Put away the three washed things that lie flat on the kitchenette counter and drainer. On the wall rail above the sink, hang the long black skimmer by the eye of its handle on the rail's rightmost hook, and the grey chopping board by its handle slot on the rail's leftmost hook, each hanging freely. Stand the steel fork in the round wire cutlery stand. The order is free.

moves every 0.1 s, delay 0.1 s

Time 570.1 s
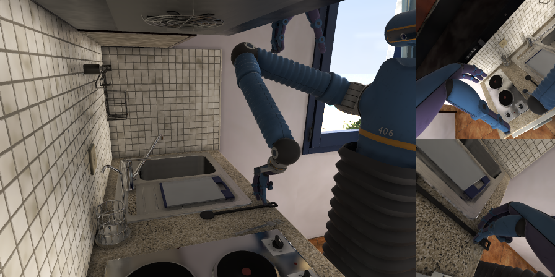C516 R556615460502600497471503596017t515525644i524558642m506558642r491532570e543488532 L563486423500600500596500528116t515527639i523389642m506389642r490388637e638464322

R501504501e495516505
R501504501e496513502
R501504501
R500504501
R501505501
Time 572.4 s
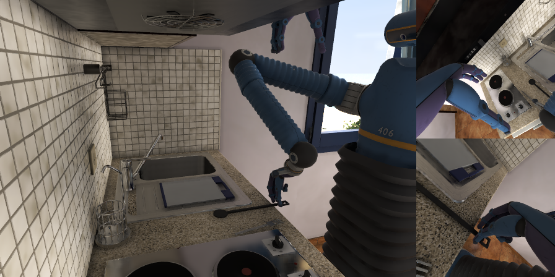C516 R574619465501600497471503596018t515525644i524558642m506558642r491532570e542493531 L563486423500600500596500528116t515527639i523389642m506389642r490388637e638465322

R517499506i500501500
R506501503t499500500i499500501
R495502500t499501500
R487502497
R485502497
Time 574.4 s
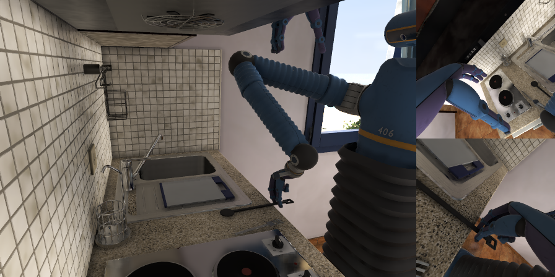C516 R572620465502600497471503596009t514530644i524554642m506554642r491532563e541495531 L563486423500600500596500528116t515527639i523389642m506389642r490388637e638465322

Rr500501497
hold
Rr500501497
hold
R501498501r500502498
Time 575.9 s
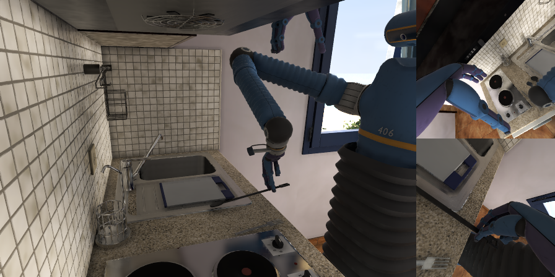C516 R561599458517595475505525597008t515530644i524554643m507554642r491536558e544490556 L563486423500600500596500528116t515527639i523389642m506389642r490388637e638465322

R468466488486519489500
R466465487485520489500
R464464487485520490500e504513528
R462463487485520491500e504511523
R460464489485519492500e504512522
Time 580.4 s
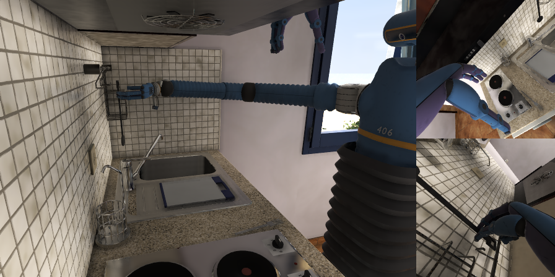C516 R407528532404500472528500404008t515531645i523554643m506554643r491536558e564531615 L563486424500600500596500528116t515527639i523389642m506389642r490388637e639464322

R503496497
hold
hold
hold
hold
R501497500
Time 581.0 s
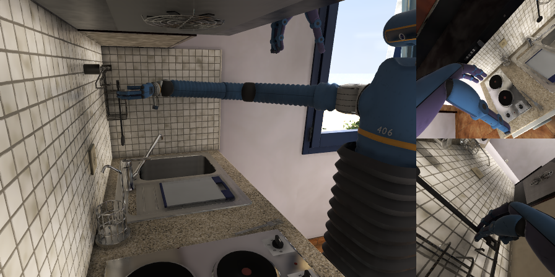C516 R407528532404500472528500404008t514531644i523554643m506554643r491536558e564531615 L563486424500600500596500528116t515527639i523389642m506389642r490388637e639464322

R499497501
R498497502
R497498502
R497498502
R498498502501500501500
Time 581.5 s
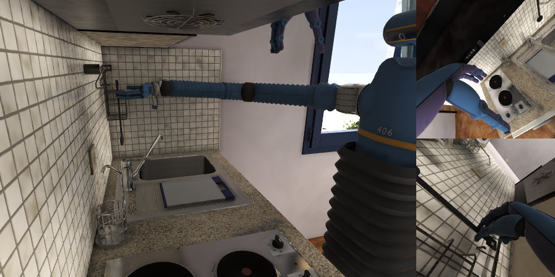C516 R405528533404500472528500404008t514531644i523554643m506554643r491536558e563531613 L563486424500600500596500528116t515527639i523389642m506389642r490388637e639464322

R498497503
R497497502
R497497501
R497498500
R497498499
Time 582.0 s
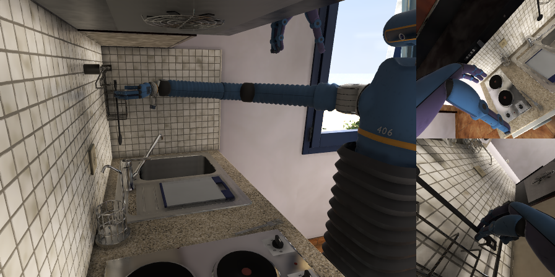C516 R403528534404500472528501404008t514531644i523554643m506554643r491536558e562531612 L563486424500600500596500528116t515527639i523389642m506389642r490388637e639464322

R496497498
R496497498
R497497497
R497497497
R496497497
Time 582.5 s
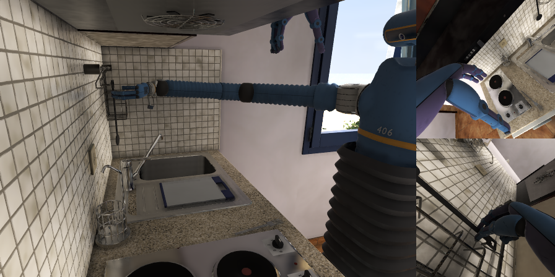C516 R400528534404500472528501404008t514531644i523554643m506554643r491536558e559531609 L563486424500600500596500528116t515527639i523389642m506389642r490388637e639464322

R496497498
R496498498
R496498498
R502498499
R502497499
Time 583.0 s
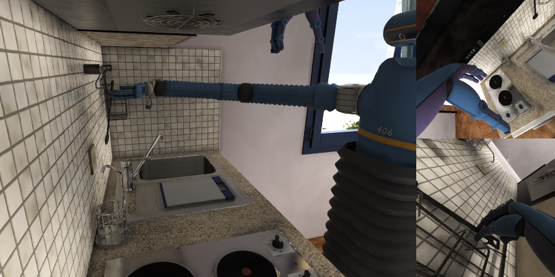C516 R398528533404499472528501404008t514531644i523554643m506554642r491536558e558532607 L563486424500600500596500528116t515527639i523389642m506389642r490388637e639464322

hold
hold
hold
R501497499
hold
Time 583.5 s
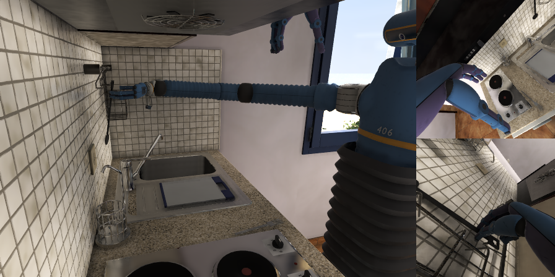C516 R398528533404500472528501404008t515531644i523554643m506554642r491536558e558532607 L563486423500600500596500528116t515527639i523389642m506389642r490388637e639464322

R502496498500500499500
R502496499500500498500
R503496500501500497500
R504496500501500495500
R505496500501500494500
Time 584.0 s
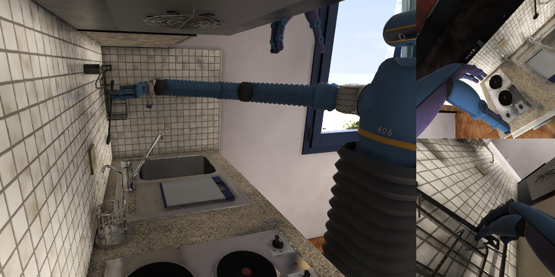C516 R399527533404504472528500404008t515531644i523554643m506554642r491536558e559529608 L563486424500600500596500528116t515527639i523389642m506389642r490388637e639464322

R505496500501500494500
R505496501501500494500
R505497501501500493500
R504497501501500494500
R503496500501500496500
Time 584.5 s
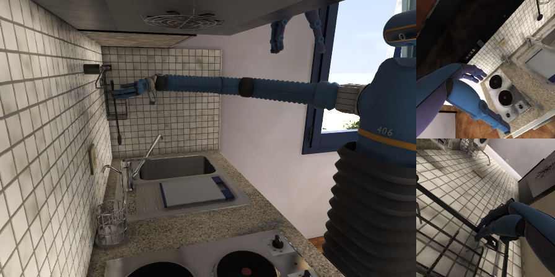C516 R401528534405515472528499404008t515531644i523554643m506554642r491536558e559523608 L563486424500600500596500528116t515527639i523389642m506389642r490388637e639464322

R503497499
hold
hold
Rt500520498m500490495
hold
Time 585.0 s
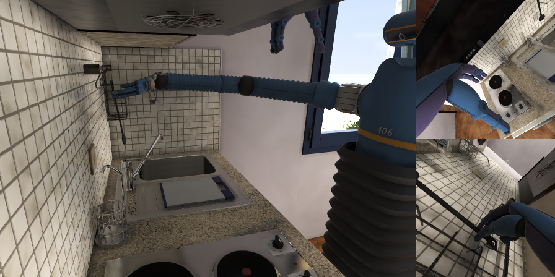C516 R401528534406517472528499404008t514531644i523554643m506554642r491536558e560522608 L563486424500600500596500528116t515527639i523389642m506389642r490388637e639464322

hold
R500498498
R499498497
R498498497
R497498498500500501500
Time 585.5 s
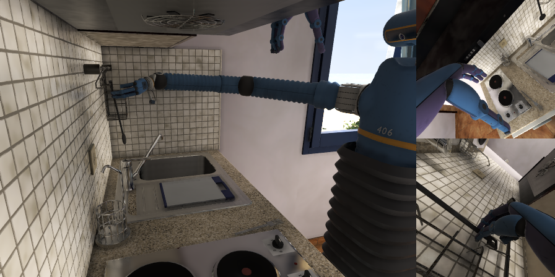C516 R400528534406517472528499404008t514531644i523554643m506555643r491536558e559522607 L563486424500600500596500528116t515527639i523389642m506389642r490388637e639464322

R496498498500500502500
R496499498500500502500
R497499497500500503500
R497499498500501503500
R498499499500501503500
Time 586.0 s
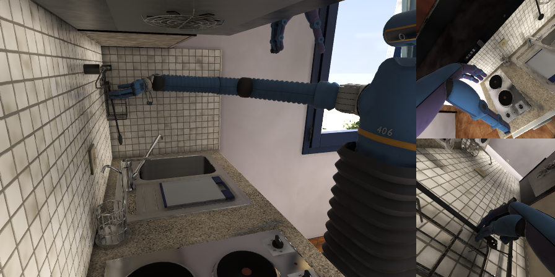C516 R397528533405513472528500404008t514531644i523554643m506555643r491536558e557524605 L563486424500600500596500528116t515527639i523389642m506389642r490388637e639464322

R499500499500500503500
R500502498500500502500t502520498
R500502498500500502500
hold
hold
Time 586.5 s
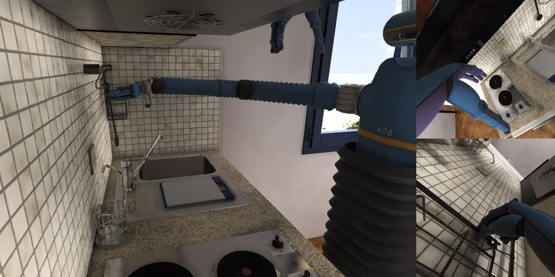C516 R396530533404510472528501404008t514531644i523554643m506555643r491536558e556527604 L563486424500600500596500528116t515527639i523389642m506389642r490388637e639464322

R502497499
hold
Rt502514499i499491496m500492496
R503498498t500504500i500497499m500498499
Rt499500500i500501500m500501500
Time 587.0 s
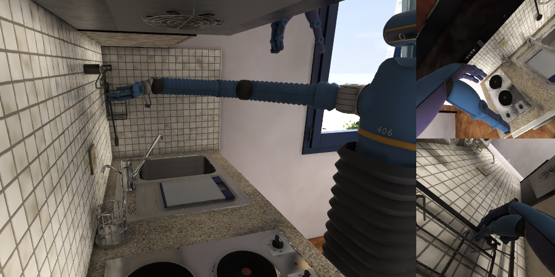C516 R396530533404510472528501404009t514530645i524554643m507555643r491536558e556527604 L563486424500600500596500528116t515527639i523389642m506389642r490388637e639464322

R503497498t499500500
Rt500499500i499501500m500501500
R502497499
Rt500497500i499503499m500503499
Rt500493500i500506499m500505499r500498504
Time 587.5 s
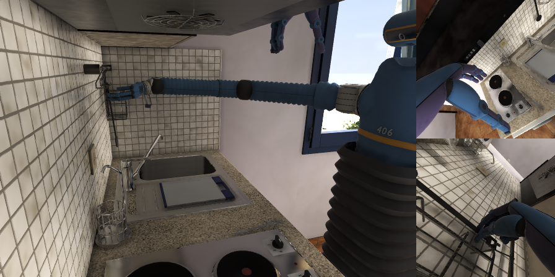C516 R396530532404510472528501404014t514528645i523557643m507557643r491536558e556527604 L563486424500600500596500528116t515527639i523389642m506389642r490388637e639464322

Ri501504499r500498506
Rt501497500m500502500r500498507
R503497500t501497500i501501500m500502500r500499507
R505497500t500494500i500505500m500505500r500498506
R509497500t500491500i500508500m500508500
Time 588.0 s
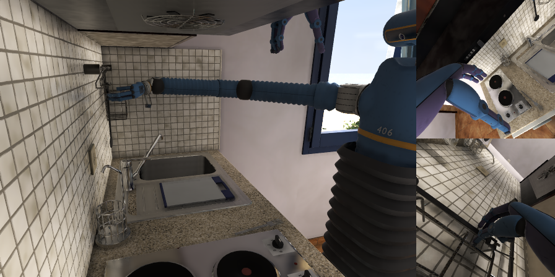C516 R397530533404510472528501404028t515520645i524563642m507564642r491532569e557527605 L563486424500600500596500528116t515527639i523389642m506389642r490388637e639464322

R514497500t500490499i500510500m500510500
R520496496t500492499i500508500
R527496487501499500500
R532497476503496501500
R533500464506493502500
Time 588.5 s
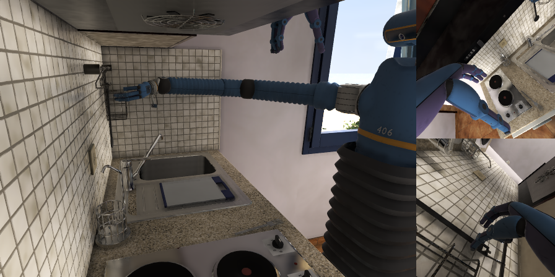C516 R408530528405509470530503405049t515510644i524574642m507574642r491531570e563526613 L563486424500600500596500528116t515527639i523389642m506389642r490388637e639464322

R532505455510489503500
R529510451513485505500e493493490
R527513450515482505500
R526514451516482505500
R527515454516482505500
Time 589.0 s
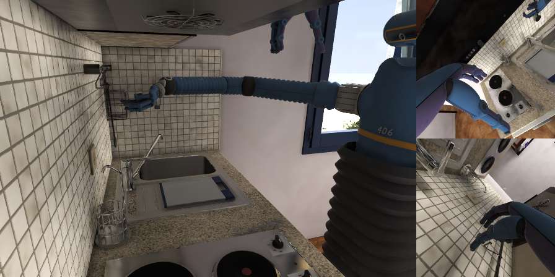C516 R424536502415511449552528420049t514509644i524574642m507574642r491531570e560522610 L563486423500600500596500528116t515527639i523389642m506389642r490388637e639464322

R530516457516481506500
R534519459517480506500
R537521462518480506500e489489482
R537521465518480506500
R537522468517480506500
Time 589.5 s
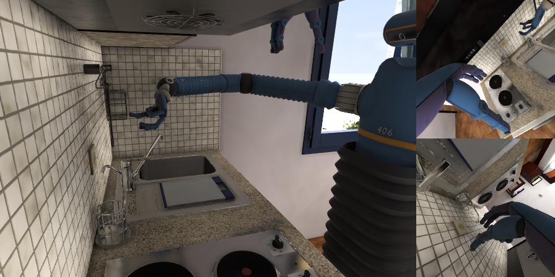C516 R443548480436522426570556456049t515509644i524574642m507574642r491531570e556517602 L563486424500600500596500528116t515527639i523389642m506389642r490388637e639464322

R538523472517479505500
R539524477517479505500
R540525480518479506500
R541526483518480506500e492489483
R541525486518480505500e493487483
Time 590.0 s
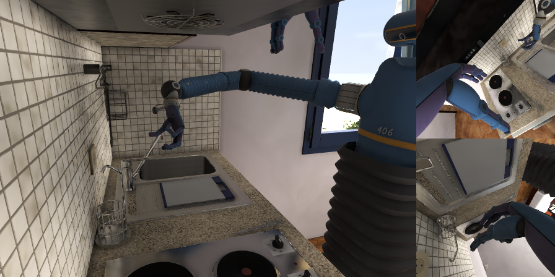C516 R465564467463541417570571504049t514509644i524574642m507574642r491531570e553512596 L563486424500600500596500528116t515527639i523389642m506389642r490388637e639464322

R540525489518479505500e492488481
R539524492518479506500e493488482
R538524496518480506500
R537522499518481505500
R537522501519480505500
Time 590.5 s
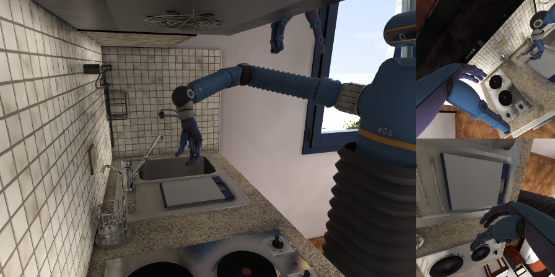C516 R487579465488565425552569551049t515509644i524574642m507574642r491531570e551505589 L563486423500600500596500528116t515527639i523389642m506389642r490388637e638464322

R536521502519480505500
R534519505519481505500e494485479
R533517506519481505500e495482478
R531515508519481506500
R530515509519481505500
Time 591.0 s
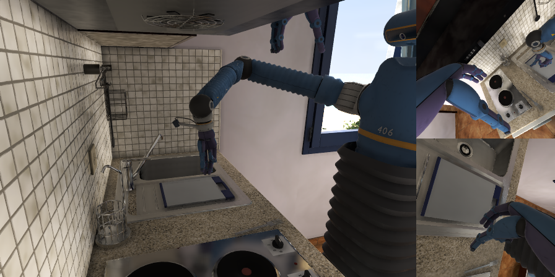C516 R505592470503587450520548585049t514509644i524574642m507574642r491531570e549496580 L563486423500600500596500528116t515527639i523389642m506389642r490388637e638464322

R528512510519482505500
R527510510520482506500
R526507511520482506500
R524507511519483506500e496485470
R521510510517485505500e496487471
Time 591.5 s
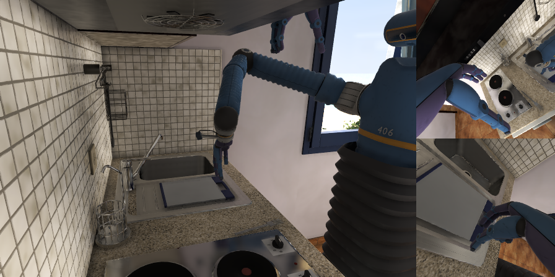C516 R519598478503599485485516598049t515509644i524574642m507574642r491531570e548488568 L563486423500600500596500528116t515527639i523389642m506389642r490388637e638464322

R516513508513489504500
R511515505509493502500
R506514503505496501500
R503512502
R501507501
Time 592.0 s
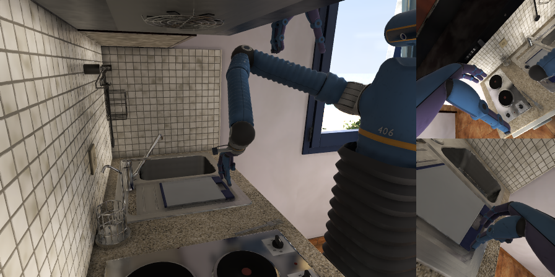C516 R523606481500600500472500596049t515509644i524574642m507574642r491531570e546488560 L563486423500600500596500528116t515527639i523389642m506389642r490388637e638464322

hold
hold
hold
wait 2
R501499501
R500499502
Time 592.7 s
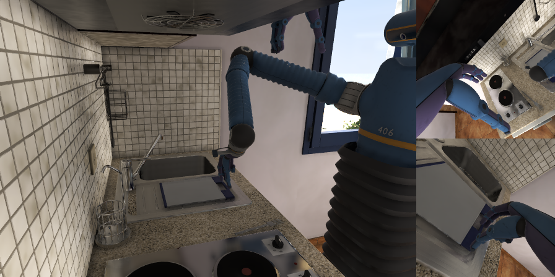C516 R523607481500600500472501596049t515509644i524574642m507574642r491531570e546488560 L563486423500600500596500528116t515527639i523389642m506389642r490388637e638464322

hold
hold
hold
Rt500498500i500501500
Rt500492501i499510502m499489494
Rt500479499i496523502m498470476
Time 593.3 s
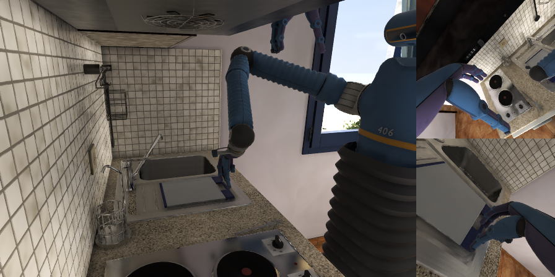C516 R523607482500600499472501596052t514507644i523577643m506570640r491531570e546488560 L563486423500600500596500528116t515527639i523389642m506389642r490388637e638464322

Rt501472496i495530500m499464454
Rt501474495i493525498m502476451
Rt500483496m502492467
Rm501498490
Rt500497499m500500496
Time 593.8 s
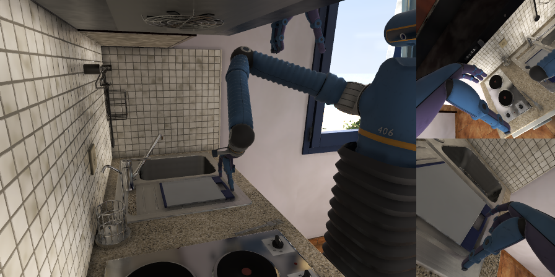C516 R523607482500600500472501596083t515474639i515611642m507534583r491531570e546488560 L563486423500600500596500528116t515527639i523389642m506389642r490388637e638464322

hold
hold
hold
R501500500t500507503i500496500
R501502500t500511503i500493500e496512500
R501504500t500513502i500491500e495517502
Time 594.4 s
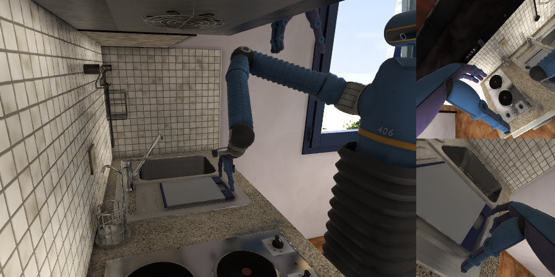C516 R523608481500600500472501596079t515477640i515608642m507534581r491531570e545490561 L563486423500600500596500528116t515527639i523389642m506389642r490388637e638464322

R501505500t500509503i500490500e496516505
R501505501t500511500i500490500e496516501
R501504501t500508499i500490500
R501503500t500503497i500496500
R501504500i500495500
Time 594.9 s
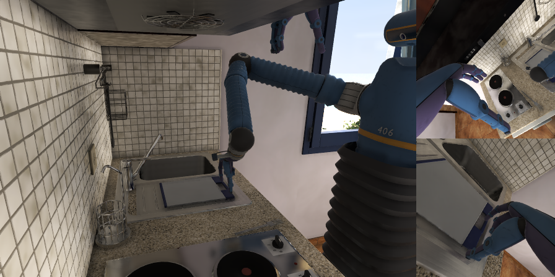C516 R523611482501600500472501596053t515495642i515592642m507534581r491531570e544495562 L563486423500600500596500528116t515527639i523389642m506389642r490388637e638464322

R501504500t500498500i500496500
R501504500t500502498
R501504500t500504499
R501504501
R501504501t500499500i500498500
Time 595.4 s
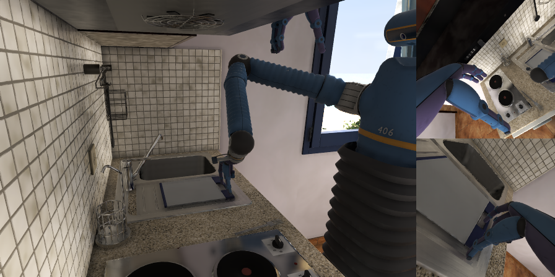C516 R523614481500600500472501596052t515494642i515588642m507534581r491531570e543497562 L563486423500600500596500528116t515527639i523389642m506389642r490388637e638464322

R502504500t500506502i500490499m500500497r500500499
R502504500t500501500i499500500m500500499r500500501
R501504500t500503501i500498500r501500500
R500504500t500498499i500505500r500500501
R501504500t500499499i500503500m500500501
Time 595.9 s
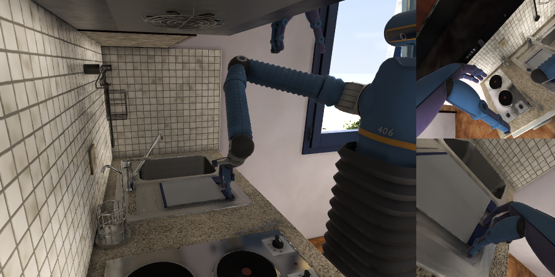C516 R523617481500600500472501596047t515497643i515584642m507534580r492531570e543499561 L563486423500600500596500528116t515527639i523389642m506389642r490388637e638464322

R501504501
R501504501
R501503500
hold
R501498500
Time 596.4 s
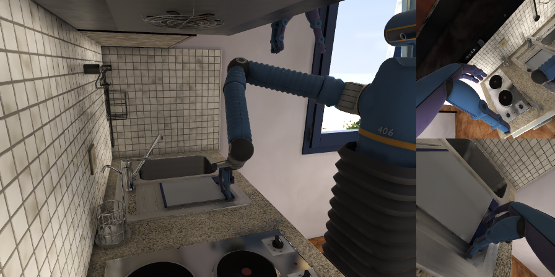C516 R523619482500600500472500596050t515495642i515588642m506534580r491531571e542500560 L563486423500600500596500528116t515527639i523389642m506389642r490388637e638464322

hold
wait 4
Rt500502500i500498500
Rt500505501i500495500
Rt500505501i500495500
Rt500505501i500495500
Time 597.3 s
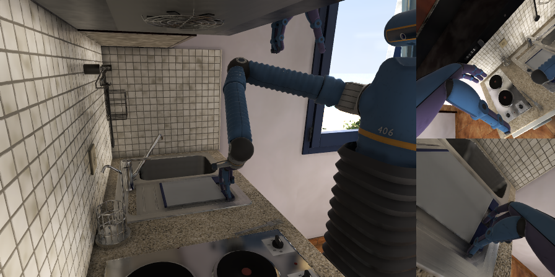C516 R523619481500600499472501596045t515499642i515584642m506534580r491531571e542500560 L563486423500600500596500528116t515527639i523389642m506389642r490388637e638464322

Rt499500500i500495500
Rt500499500i500495500
Rt500501500i500499500
Rt500507502i500494499m500500499r500500499
Rt500513503i501489498m500500496r500500496
Rt500516503i501485497
